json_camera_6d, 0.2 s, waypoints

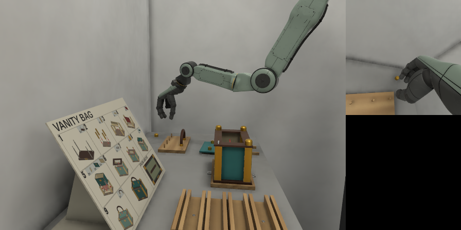R -29 3 1340, 1 98 18, -76 -11 64, 32, tips 19 31 149, 31 82 150, 8 81 150, -13 48 79. Base. Camera 373, -1 -98 -18
{"arm": {"position": [-0.029, 0.003, 1.340], "rotation": [-0.647, 0.142, -0.749, -0.762, -0.113, 0.638], "gripper": 0.032, "thumb": [0.019, 0.031, 0.149], "index": [0.031, 0.082, 0.150], "middle": [0.008, 0.081, 0.150], "ring": [-0.013, 0.048, 0.079]}, "base": [0.000, 0.000, 0.000]}

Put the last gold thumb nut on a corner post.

{"arm": {"position": [-0.049, 0.022, 1.364], "rotation": [-0.644, 0.143, -0.751, -0.765, -0.112, 0.635], "gripper": 0.032, "thumb": [0.019, 0.030, 0.149], "index": [0.031, 0.082, 0.150], "middle": [0.008, 0.081, 0.150], "ring": [-0.013, 0.048, 0.079]}, "base": [0.000, 0.000, 0.000]}
